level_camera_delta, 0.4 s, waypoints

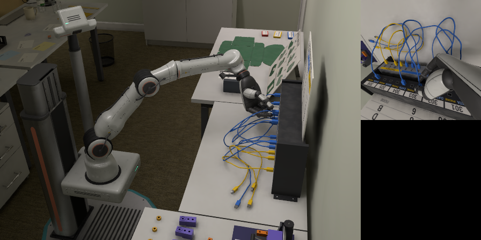R 350 952 1500, 60 1 -80, 0 100 1, 5, tips 21 48 176, 22 85 178, 9 62 106, -14 56 96, -31 56 84. Base. Camera 1144, -2 55 83, 100 3 0

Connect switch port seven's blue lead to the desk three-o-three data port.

R498502501499501500501t500499500i500500500m500500499r500501502l501499501 B500500500
